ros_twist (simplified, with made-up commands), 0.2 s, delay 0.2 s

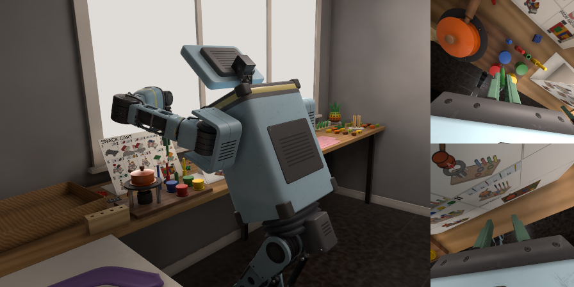R 448 -351 102, 0 0 -100, -24 -97 0, 40. L 494 114 260, -1 0 -100, 36 -93 -1, 11. Base. Camera -732 959 584, 71 -67 -22, -69 -72 -4

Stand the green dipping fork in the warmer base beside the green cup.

right_twist: {linear: {x: 0.000, y: 0.000, z: 0.000}, angular: {x: 0.00, y: 0.00, z: 0.00}}
right_gripper: {position: 0.040}
left_twist: {linear: {x: 0.113, y: -0.154, z: -0.057}, angular: {x: 0.01, y: 0.03, z: 0.05}}
left_gripper: {position: 0.009}
cmd_vel: {linear: {x: 0.000, y: 0.000}, angular: {z: 0.00}}
